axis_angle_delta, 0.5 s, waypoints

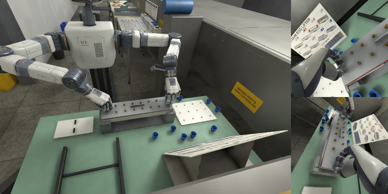R 514 38 129, 0 0 -100, 27 96 0, 22, tips 15 29 124, 24 65 125, 6 66 125, -10 40 67, -22 39 60. L 513 401 130, 0 0 -100, -100 6 0, 22, tips 15 -28 124, 24 -65 125, 6 -65 125, -10 -40 66, -21 -39 60. Base. Camera 1085 97 690, -73 21 -65, 24 97 5

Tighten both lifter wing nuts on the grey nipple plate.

right position: 0.0 0.0 0.0; rotation: 0.00 0.07 1.00 0.5; gripper: 0.9; thumb: 0.0 0.7 0.0; index: 0.0 -0.7 0.0; middle: 0.0 -0.7 0.0; ring: 0.0 0.0 0.0; little: 0.0 0.0 0.0
left position: 0.0 0.0 -0.1; gripper: 0.9; thumb: 0.0 -0.8 0.0; index: 0.0 0.7 0.1; middle: 0.0 0.7 0.0; ring: 0.0 0.0 0.1; little: 0.0 0.0 0.0
base: 0.0 0.0 0.0
